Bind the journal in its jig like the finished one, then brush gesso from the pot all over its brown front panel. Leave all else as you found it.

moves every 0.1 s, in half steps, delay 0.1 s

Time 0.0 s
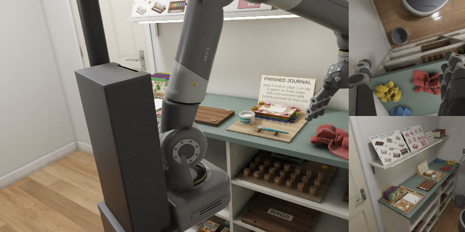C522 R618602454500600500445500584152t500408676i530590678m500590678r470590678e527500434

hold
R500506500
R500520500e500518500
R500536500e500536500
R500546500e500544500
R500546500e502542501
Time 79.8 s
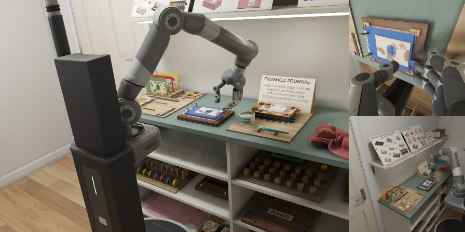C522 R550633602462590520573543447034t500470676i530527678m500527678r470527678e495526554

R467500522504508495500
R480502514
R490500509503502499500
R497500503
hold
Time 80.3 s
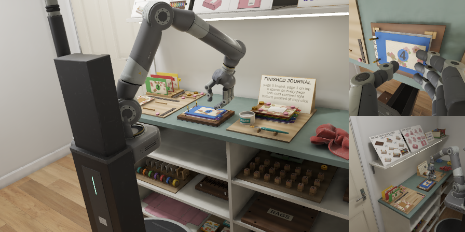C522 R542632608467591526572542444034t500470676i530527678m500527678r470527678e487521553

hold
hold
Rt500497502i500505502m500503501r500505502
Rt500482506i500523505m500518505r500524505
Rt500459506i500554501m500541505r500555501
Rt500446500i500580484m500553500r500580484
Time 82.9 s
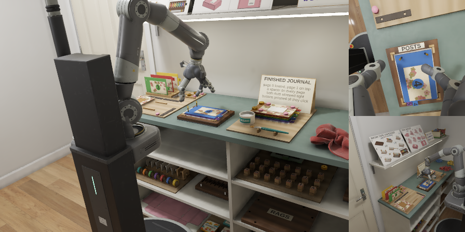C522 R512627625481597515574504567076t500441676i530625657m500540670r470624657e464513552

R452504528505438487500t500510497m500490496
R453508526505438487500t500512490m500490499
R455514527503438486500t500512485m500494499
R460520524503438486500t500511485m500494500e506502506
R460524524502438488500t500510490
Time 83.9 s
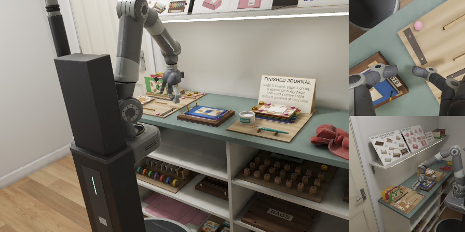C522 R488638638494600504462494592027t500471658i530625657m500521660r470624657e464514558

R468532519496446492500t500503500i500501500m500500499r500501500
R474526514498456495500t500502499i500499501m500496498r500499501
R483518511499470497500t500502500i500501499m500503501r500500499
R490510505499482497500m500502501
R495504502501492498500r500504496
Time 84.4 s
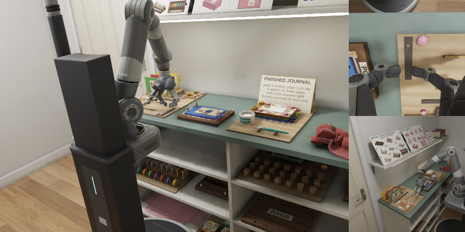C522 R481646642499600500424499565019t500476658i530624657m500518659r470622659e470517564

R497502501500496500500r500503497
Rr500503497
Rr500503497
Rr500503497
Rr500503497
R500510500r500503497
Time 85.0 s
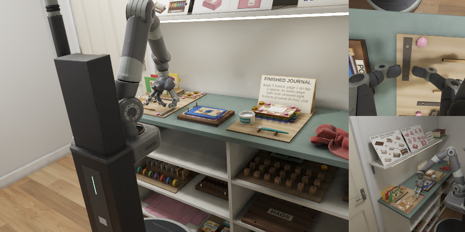C522 R480646643500600500421500561020t500477658i530624657m500520660r470619662e470517565

R498530499r500503497
R498538499r500503497
R500532500
R500520500r500505496
Rr500506495
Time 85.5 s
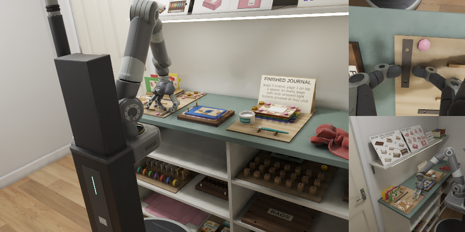C522 R480653643500600500421500561020t500477658i530624657m500520660r470616664e474519569

Rr500506495
Rr500505496
Rr500505495
Rr500504496
Rt500505500m500496500r500503497
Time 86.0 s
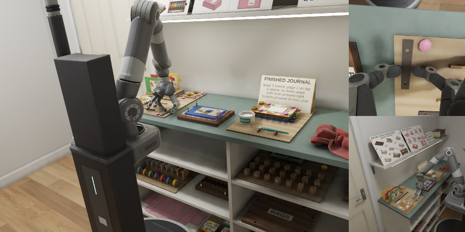C522 R480654643500600500421500561020t500477657i530624657m500520660r470622659e474519569

Rr500503497
Rm500496500
Rt500503501m500496501
Rt500499500m500499500
Rt500500499i500498502m500496498r500501499
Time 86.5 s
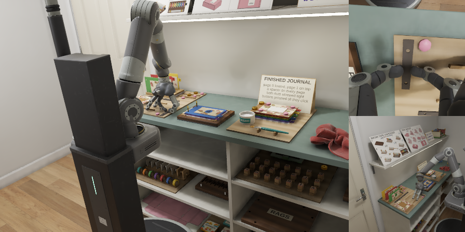C522 R480654643500600500421500561013t500481658i530624657m500517660r470621660e474519569

R501504498500502500500t500501498i500495505r500497502
Rt500503499i500493506m500495498r500494504
Ri500492506r500494505
Ri500492506r500494505
Ri500492506
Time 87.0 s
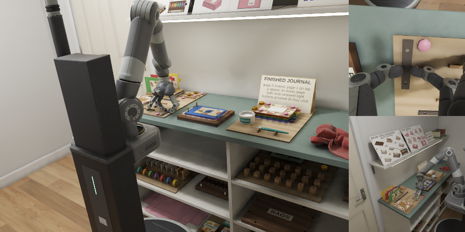C522 R480654643499600501421499562013t500480658i530618662m500516660r470617664e474519569

hold
Ri500492505r500494504
R501498496
R503490497i500492505
R503482499i500492505r500493505
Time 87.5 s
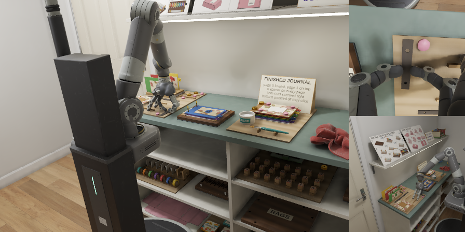C522 R479654643499600501421498562013t500480658i530613666m500516660r470614666e474519568

R502472501i500493504r500493504
R503458497i500493504r500495503
R511444493
R524444491t500503498i500496503r500496502
R539460486
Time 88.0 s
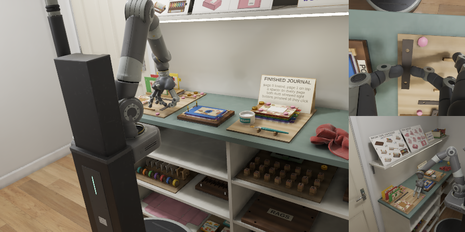C522 R481644642500600500421500562013t500480658i530603672m500516660r470606671e468516563

R558476478
R581486469r500497502
R595492463
R596498461
R581502467
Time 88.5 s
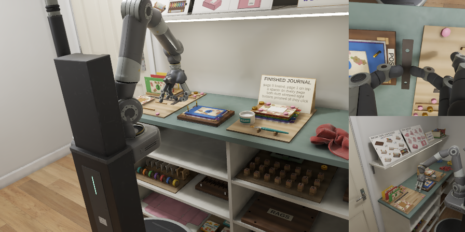C522 R499637635500600500421499562013t500480658i530600674m500516660r470601674e468515558

R557500477
R534500486
R517500493e510502495
R507500498
hold
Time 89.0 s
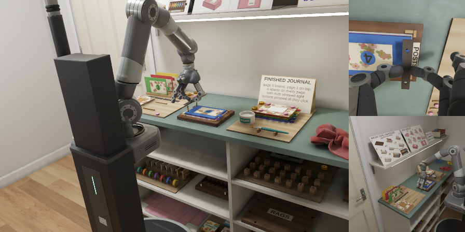C522 R513637630499600500421499562013t500480658i530600674m500516660r470600674e473516556

hold
R500506500
R501512498
R500514500
R500514500501500498500
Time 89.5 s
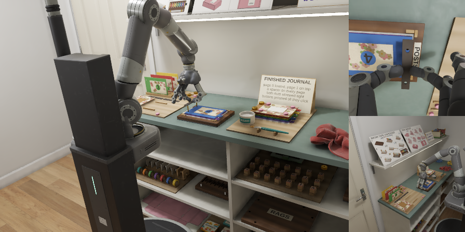C522 R514638630500600500421500562013t500480658i530600674m500516660r470600674e474516556

R500514500
R500514500
R500520500
R500524500
R500526500
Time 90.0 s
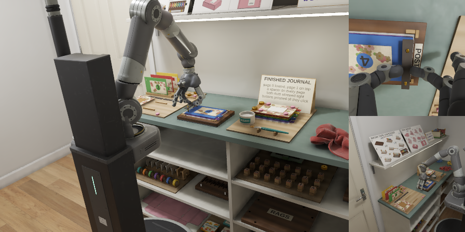C522 R514643630501600500421500562013t500480658i530600674m500516660r470600674e476517558

R500522500
R500514500
hold
hold
hold
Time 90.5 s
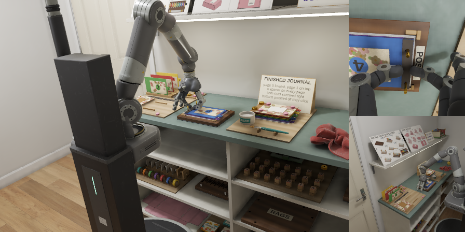C522 R514648630501600500421500562013t500480658i530600674m500516660r470600674e479519559

Rt500502499m500498499
Rt500499500m500499500
Rt500498500m500502500
Rt500497500m500503500
Rt500494500i500507496m500507500r500507496
Ri500515490r500515491
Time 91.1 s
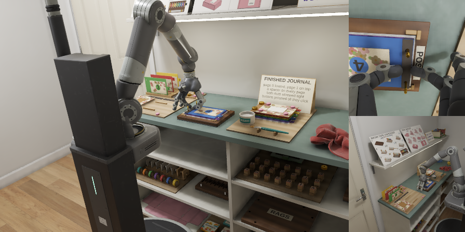C522 R514648630501600500421500562017t500478658i530601674m500518660r470601674e479518559

Rt500497500i500516489r500515490
Ri500515490r500515489
Ri500510493r500509492
Ri500507495r500510492
R500490500i500503497r500505496
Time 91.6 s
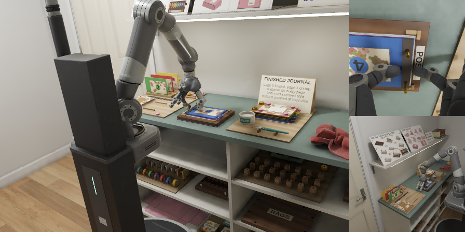C522 R514648630501600500421500562025t500474658i530622659m500523660r470619662e479518559

R500472500r500505496
R498458499i500503497r500504497
R498454499499500502500
R500464500
hold
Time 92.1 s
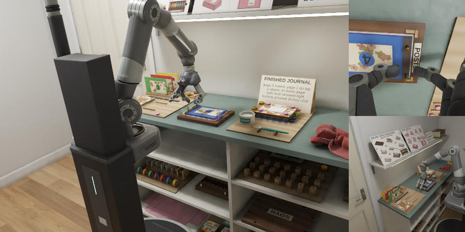C522 R514639630500600500421500562026t500474658i530622660m500523660r470624658e474516557

Ri500504496
hold
R500500500
Rt500498503i500502498m500503503r500499502
Rt500484514i500494505m500517513r500491508
Rt500462521i500484512m500541520r500478516
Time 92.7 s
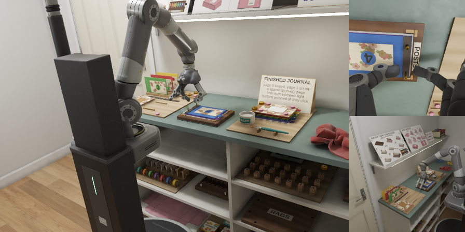C522 R514638630500600500421500562027t500474658i530622660m500524661r470625657e474516556

Rt500446516i500475515m500551515r500472518
Rt500449505i500481511m500543505
Rt500469498i500491504r500485507
Rt500485496m500515497r500492503
Rm500508498
